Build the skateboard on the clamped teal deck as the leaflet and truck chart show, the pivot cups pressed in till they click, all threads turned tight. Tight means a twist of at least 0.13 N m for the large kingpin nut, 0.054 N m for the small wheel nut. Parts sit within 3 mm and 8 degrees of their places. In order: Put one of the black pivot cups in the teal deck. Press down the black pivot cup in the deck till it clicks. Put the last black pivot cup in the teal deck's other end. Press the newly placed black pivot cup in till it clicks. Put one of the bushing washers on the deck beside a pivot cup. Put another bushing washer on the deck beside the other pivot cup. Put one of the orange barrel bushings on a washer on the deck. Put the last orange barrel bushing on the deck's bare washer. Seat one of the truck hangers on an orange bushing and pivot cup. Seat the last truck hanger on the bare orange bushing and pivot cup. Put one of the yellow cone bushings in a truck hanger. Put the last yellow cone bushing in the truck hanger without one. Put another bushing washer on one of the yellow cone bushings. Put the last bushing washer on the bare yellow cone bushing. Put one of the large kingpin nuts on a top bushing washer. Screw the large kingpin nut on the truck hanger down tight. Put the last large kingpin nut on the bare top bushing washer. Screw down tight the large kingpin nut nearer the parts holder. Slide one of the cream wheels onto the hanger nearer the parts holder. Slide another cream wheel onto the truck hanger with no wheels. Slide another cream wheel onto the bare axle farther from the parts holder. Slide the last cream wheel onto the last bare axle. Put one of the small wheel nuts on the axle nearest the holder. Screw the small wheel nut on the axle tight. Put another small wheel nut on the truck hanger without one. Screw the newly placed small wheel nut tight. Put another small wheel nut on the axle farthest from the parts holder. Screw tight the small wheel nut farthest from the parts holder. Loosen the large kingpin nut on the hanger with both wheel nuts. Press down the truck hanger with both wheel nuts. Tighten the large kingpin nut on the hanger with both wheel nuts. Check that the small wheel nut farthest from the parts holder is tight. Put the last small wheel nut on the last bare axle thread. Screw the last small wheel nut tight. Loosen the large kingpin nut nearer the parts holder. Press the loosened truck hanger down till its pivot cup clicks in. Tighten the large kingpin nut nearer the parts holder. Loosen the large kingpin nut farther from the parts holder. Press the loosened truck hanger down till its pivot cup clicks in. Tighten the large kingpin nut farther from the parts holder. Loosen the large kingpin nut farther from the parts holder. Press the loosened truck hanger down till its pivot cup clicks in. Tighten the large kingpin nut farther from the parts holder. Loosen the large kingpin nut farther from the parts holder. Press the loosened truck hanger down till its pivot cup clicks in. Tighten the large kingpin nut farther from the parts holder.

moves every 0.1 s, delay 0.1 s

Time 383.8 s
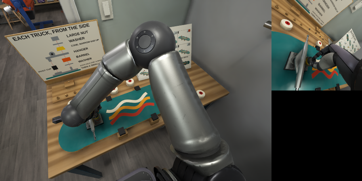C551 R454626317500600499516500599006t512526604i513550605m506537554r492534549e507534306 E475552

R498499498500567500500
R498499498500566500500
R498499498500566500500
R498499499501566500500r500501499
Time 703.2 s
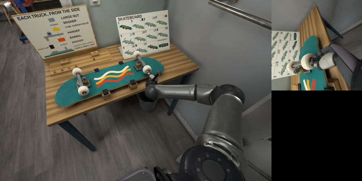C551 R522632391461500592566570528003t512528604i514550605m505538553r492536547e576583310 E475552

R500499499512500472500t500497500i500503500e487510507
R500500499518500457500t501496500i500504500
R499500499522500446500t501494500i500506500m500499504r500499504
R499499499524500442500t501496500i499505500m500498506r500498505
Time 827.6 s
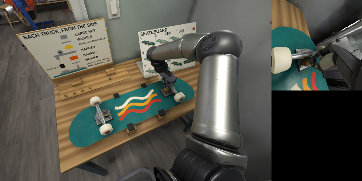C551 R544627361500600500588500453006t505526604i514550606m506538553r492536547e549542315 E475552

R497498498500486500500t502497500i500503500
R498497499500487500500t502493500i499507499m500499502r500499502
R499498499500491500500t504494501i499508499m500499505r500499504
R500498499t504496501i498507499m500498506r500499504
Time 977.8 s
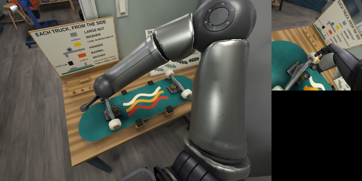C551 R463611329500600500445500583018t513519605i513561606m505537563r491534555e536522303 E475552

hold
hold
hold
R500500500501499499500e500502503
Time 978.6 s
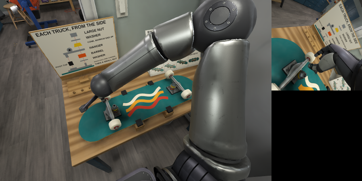C551 R463612330509599508440499580018t513518605i513561606m505537563r491534555e535522303 E475552

R489511509533471456500e450522511
R482505505536469453500e446527510
R476500498536470454500e445531507
R474495490533475458500e449533504
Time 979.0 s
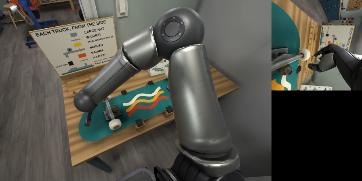C551 R461614334544574551418509557018t513518605i513561606m505537563r491534555e520528307 E475552

R475493485527480465500e457530501
R480492485520486474500e469524500
R488494489513492484500e481515499
R494497494
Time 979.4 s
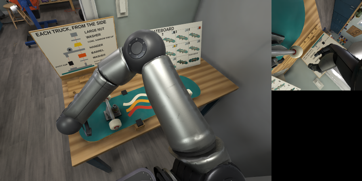C551 R453611331550536579414526543018t513518605i513561606m505537563r491534555e506538308 E475552

hold
hold
hold
R501523499
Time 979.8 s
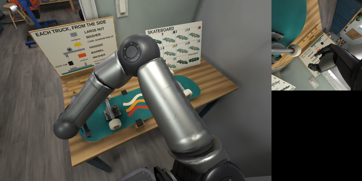C551 R452610330550531581414528543018t513518605i513561606m505537563r491534555e503540307 E475552

R501547499
R501567499e476543505
R500568499500499500500e477547504
R500550499
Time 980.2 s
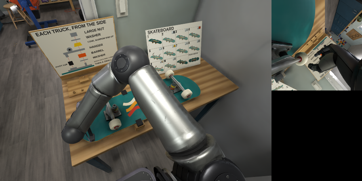C551 R453625331551531581414528543018t513518605i513561606m505537563r491534555e498547308 E475552

hold
hold
hold
hold
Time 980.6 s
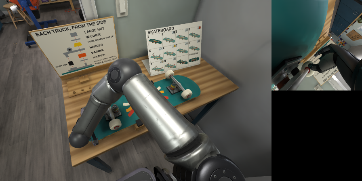C551 R453635330550531581414528542018t513518605i513561606m505537563r491534555e494556308 E475552

R500476499
R500452499
R500433499
R500431499e527456497
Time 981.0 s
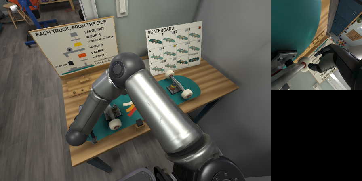C551 R453626330550531581414528542018t513518605i513561606m505537563r491534555e496552308 E475552

R500450499
R500472499
hold
hold
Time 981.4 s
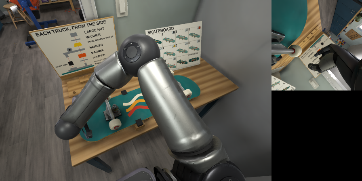C551 R452610330550531581414528542018t513518605i513561606m505537563r491534555e503540308 E475552

hold
R500500500
R500501501499500501500
R499502503498499502500
R497504506495498505500e506496501
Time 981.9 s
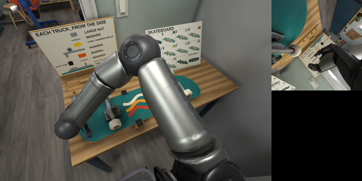C551 R453610331550531581414528542018t513518605i513561606m505537563r491534555e503540307 E475552

R496506510493497507500e509493501
R494507513490496510500e512491501
R493508516487495513500e517490503
R493508517484494515500e522489503
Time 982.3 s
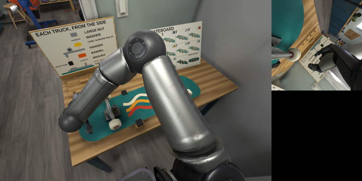C551 R451613334544542579410524537018t513518605i513561606m505537563r491534555e506538308 E475552

R493507517481493517500e526488503
R493505515478492519500e528487502
R494502513476492520500e531486502
R497498509475491520500e532486501
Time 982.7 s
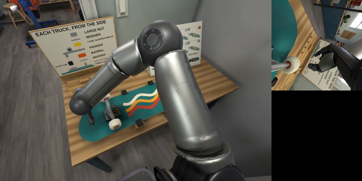C551 R448616339527566570404513525018t513518604i513561606m505537563r491534555e513534309 E475552

R500494506475489520500e533486499
R504490501476487519500e533485496
R510487497476485516500e532484493
R517487492477484511500e530484490
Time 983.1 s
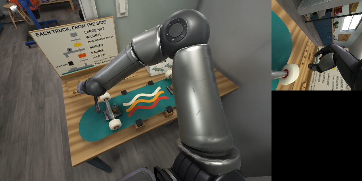C551 R447615341503586550401496512018t513518605i513561606m505537563r491534555e524530309 E475552

R526488488478484506500e528484488
R533490484479484501500e525484487
R540491482480486497500e523485486
R543493481481487494500
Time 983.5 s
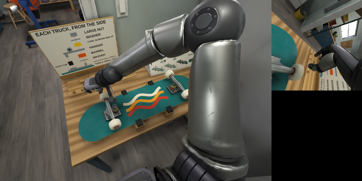C551 R455612337489596527401490495018t513518605i513561606m505537563r491534555e534524305 E475552

R543495482483490492500
R540496483485492492500e513490489
R534497486488494492500e511493491
R525497489491496493500e508495494
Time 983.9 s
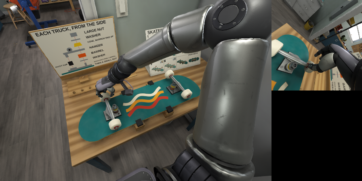C551 R469610331495600507401496485018t513518605i513561606m505537563r491534555e540520301 E475552

R516498493494497495500
hold
hold
hold
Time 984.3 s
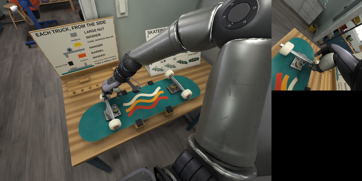C551 R475610328500600500402500482018t513518605i513561606m505537563r491534555e542519300 E475552

hold
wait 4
R498512499t500502500i500498500
R498524499t500508499i500492499m500500499r500500499
R498534499t500501500i500499500m500500499r500500501
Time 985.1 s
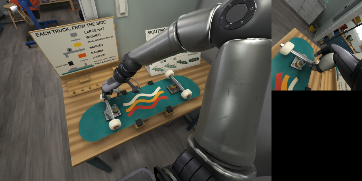C551 R475612328500600500402500482017t513519604i513560606m505537563r491534555e542519300 E475552

R499534499t499500500i499500500m501500500
R499524499t500498500i500502500m500500501r500500501
Rt500499500i500501500
R499504498
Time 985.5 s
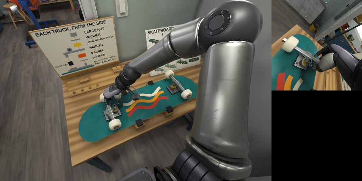C551 R475622328500600500402500482015t513520604i513558605m505537562r491534556e541526306 E475552

hold
hold
hold
R500503500500506500500
R500508500500511500500
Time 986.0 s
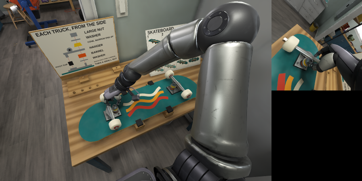C551 R475622328500600500402500482015t513520604i513559605m505537563r491534556e541526307 E475552

R500511500500511500500
R500511500
R499507499
R499504499
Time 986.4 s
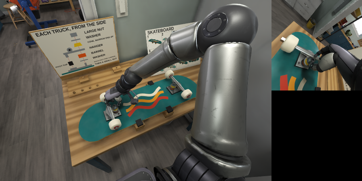C551 R475625328500600500400500492015t513520604i513559605m505537563r491534556e542528308 E475552

hold
hold
hold
Rt500504500i500496500
R499500499500501500500i500495500
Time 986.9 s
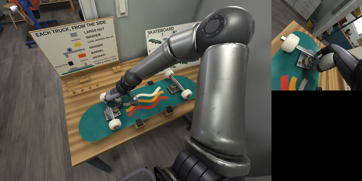C551 R475627328500600500400500493015t513520604i513559605m505537563r491534556e542528309 E475552

R499500499500502500500t500504500
Rt500504500i500495500
R499500499501502499500i500495500
R500499499501505499500t500499500i500495500
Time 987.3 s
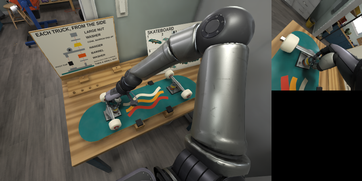C551 R475627328500600500400500494008t513525604i513553606m505537563r491534556e542528309 E475552

R499500499500522500500t500501500i500498500
R499500500500542500500t500506499i501494498m500500499r500500499
R500500500500559500500t501513497i502489496m500500497r500500497
R501499499500567500500t502516495i502487495e492494496
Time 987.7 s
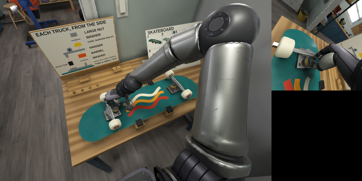C551 R474627328500600500403500523007t512524605i513551605m505537562r491534556e542527307 E475552

R501499499500570500500m500500497
R501500499500570499500t503516495i502487495m500500497r500500498
R500499499501570499500r500500498e455498497
R500499499501571499500m500500497r500500498
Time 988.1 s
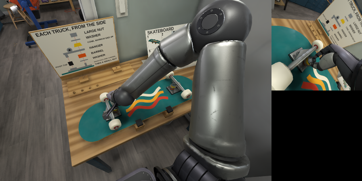C551 R475627329500600499448501586005t512526604i513550605m505537559r491534552e537525306 E475552

R500499499501571499500
R500499499501571500500m500500497r500500498
R499499498501571500500
R499500498500571500500
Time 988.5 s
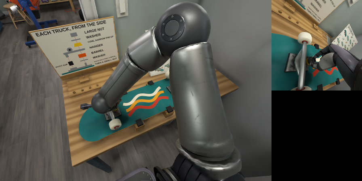C551 R476627329500600500527500596006t512525604i513550605m505537556r491534550e521526305 E475552

R499500499500571500500m500500498r500501498
R499500499499571500500
R498499499500571500500
R498499499500571500500
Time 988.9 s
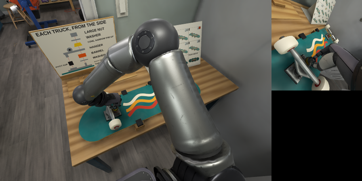C551 R476627328500600500589500546006t512526604i513550605m505537554r491535548e511533307 E475552

R498499499500570500500t504516495m500501499r500501499
R498499499500570500500
R498499500500570500500
R499499500500567500500e522521519
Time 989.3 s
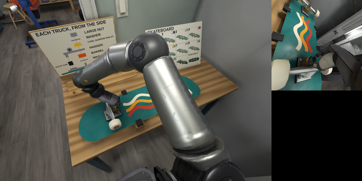C551 R475627328500600500594500467006t513527604i513551605m505538553r491536547e508541311 E475552

R499499500500548500500
R500499500500527500500
hold
hold
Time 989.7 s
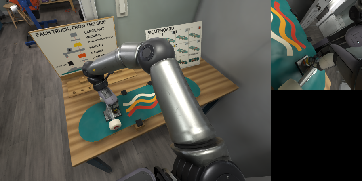C551 R475627328500600500565500424005t513527604i513551605m505538553r491536547e514546315 E475552

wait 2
Rt502514495
Rt501510497i502489497
R500499500500498500500t501504499i501496499
R500499500500494500500t500499500i500501500
R500499499500476500500t500498500i499502500
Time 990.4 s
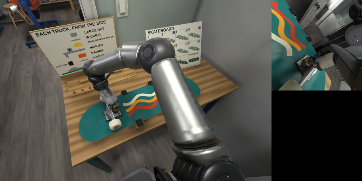C551 R475627328500600500565500424006t513527604i513552606m505538553r491536547e514547316 E475552

R500498499500456500500t500496500i499503500
R500498499500441500500t501496500i500504500
R499498499500435500500t500495500i500505499m500498503r500499504
R500499499500433500500t500497500m500499503r500498505
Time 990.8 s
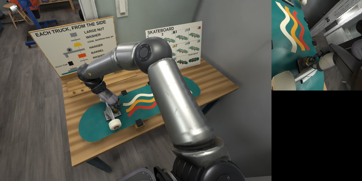C551 R475627328500600500589500455011t513523604i512555606m505538553r491536547e511545314 E475552

R500499499500433500500i500502500m500499507r500498506
R500499499500433500500m500499506r500499505
R500499499500433500500m500500505
R500499499501433500500m500500502
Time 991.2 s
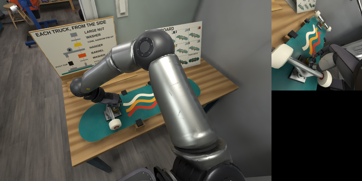C551 R475627328500600499595501530015t513520604i513559605m505536559r491533553e512539311 E475552

R500499499501433500500m500500502
R500499499500433500500m500500502
R499499499500433500500
R499499499500434500500m500501501
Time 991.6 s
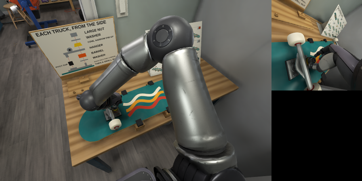C551 R475627329500600500547500588015t513520604i513559606m505536562r491534555e519532309 E475552

R499499499500433500500
R499499498500433500500
R499499498500433500500
R499500499500433500500
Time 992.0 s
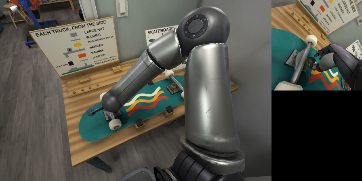C551 R475627329500600499472501596015t513520604i513559606m505537563r491534555e534529309 E475552

R499500499500433501500
R499499500501433501500
R500499499500433501500
R500499499500433500500
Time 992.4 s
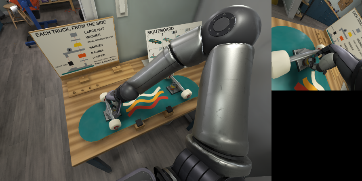C551 R474627328500600500413500550015t513520604i513559606m505537563r491534555e544528308 E475552

R500499499500437500500
R501499499499455499500
R501500498499475499500
hold
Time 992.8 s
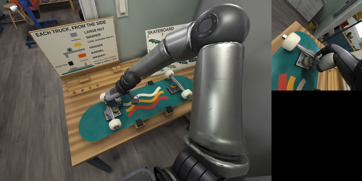C551 R475627329500600501402500481015t513520604i513559606m505537563r491534555e538528308 E475552

R499499498
hold
hold
R499500499500501500500t500505500i500494500
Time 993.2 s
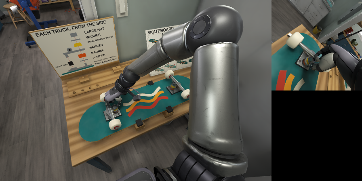C551 R475627328501600500404501473015t513520604i513559606m505537563r491534555e537528309 E475552

R499500499500502500500
Ri500494500
R499500499500502500500t500504500i501493500
R499500499500502500500t500504500i501494500
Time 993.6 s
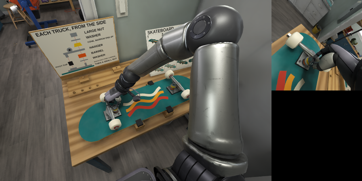C551 R475627328500600500403500474008t513525604i513553606m505537563r491534555e537528309 E475552

R499500499500505500500t499500500i500497499
R499500499500516500500t501511496i502488495m500500499r500500499
R499500499500528500500t502523491i504478489m500500497r500500498
R500500499501539500500t504530486i506472485
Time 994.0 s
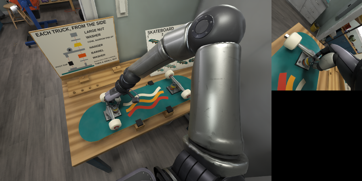C551 R475627328500600500401500484006t513525604i513550605m505537562r491534555e538528308 E475552

R500499499501546500500m500500497r500500498
R500499499500549500500t505530486m500500497r500500498
R500499499500549500500r500500498e515507503
R500499499500549500500m500500497r500500498
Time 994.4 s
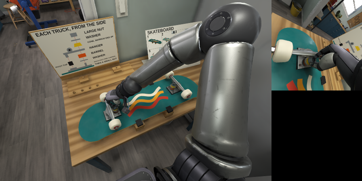C551 R475627328500600500406500535004t512526604i513549605m506537558r491534552e542527307 E475552

R500499499500549500500
R500499499500549500500m500500497r500500498
R500499499501549500500
R499499499501549499500
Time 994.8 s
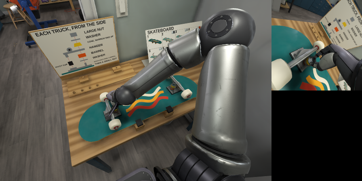C551 R475627328500600499440501580004t512527604i513550605m506537555r491534550e543529309 E475552

R499499499501550499500t506529486m500500498r500501498e462501502
R499499499500550499500
R499499499500550500500
R499499499500549500500
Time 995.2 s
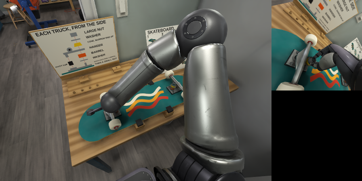C551 R475627329500600499493501600004t512527604i513550605m506537553r491535548e532530310 E475552

R499499499501549500500m500501499r500501499
R499499499501549500500
R498499499500549500500
R498499499500549500500
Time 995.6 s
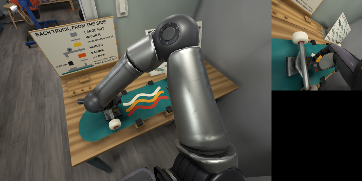C551 R475627328500600500548500588005t512527604i513550605m506538553r491535547e521532310 E475552

R498499499500549500500
R498499499500550500500
R498499499500550500500
R498499499500549500500
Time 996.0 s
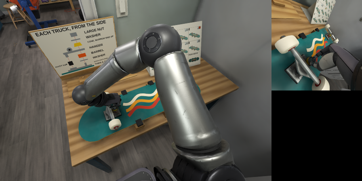C551 R475627328500600500588500548005t512527604i513550605m506538552r491536547e514537311 E475552

R498499499500549500500
R498499499500549500500
R498499500500550500500
R498499500500550500500
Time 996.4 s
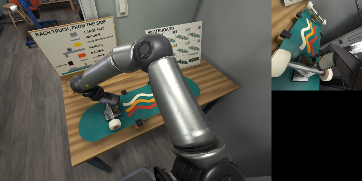C551 R475627328500600500600500493005t513527604i513550605m506538552r491536547e511542313 E475552

R499499500500549500500
R499499500501549501500
R499499500501547501500
R499499500501534500500
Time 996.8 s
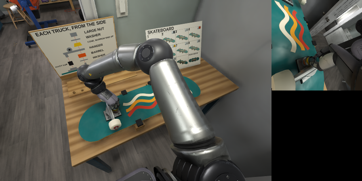C551 R475627328500600500580500440005t513527604i513550605m506538552r491536547e513547315 E475552

hold
Rt506528487r500501500
hold
hold
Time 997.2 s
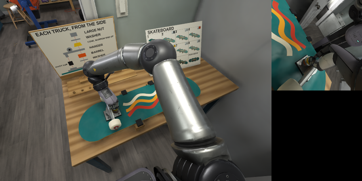C551 R475627328500600500565500424005t514527604i513550605m506538552r491536547e515548317 E475552

R499499500500500501500
R499499500500498501500t502515495i503485495
R500498500500493501500t499500500i500499500
R500498501500489500500t499498500i500501500
